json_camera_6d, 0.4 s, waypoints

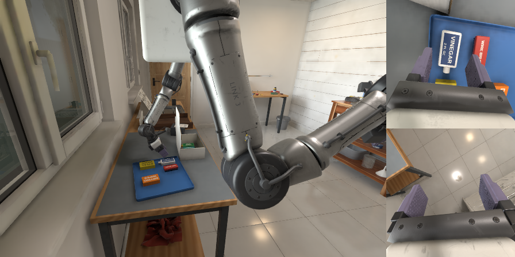R 434 26 499, 20 54 82, 98 -2 -22, 94. L -175 139 1095, 51 73 46, 31 34 -89, 61. Base. Camera 605, 2 -94 -35
{"right": {"position": [0.434, 0.026, 0.499], "rotation": [0.103, -0.842, 0.530, 0.975, -0.019, -0.220], "gripper": 0.094}, "left": {"position": [-0.175, 0.139, 1.095], "rotation": [0.807, -0.589, 0.053, 0.307, 0.341, -0.889], "gripper": 0.061}, "base": [0.000, 0.000, 0.000]}

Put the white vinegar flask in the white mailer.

{"right": {"position": [0.434, 0.026, 0.499], "rotation": [0.103, -0.842, 0.530, 0.975, -0.019, -0.220], "gripper": 0.094}, "left": {"position": [-0.158, 0.193, 1.122], "rotation": [0.806, -0.589, 0.056, 0.311, 0.341, -0.887], "gripper": 0.061}, "base": [0.000, 0.000, 0.000]}
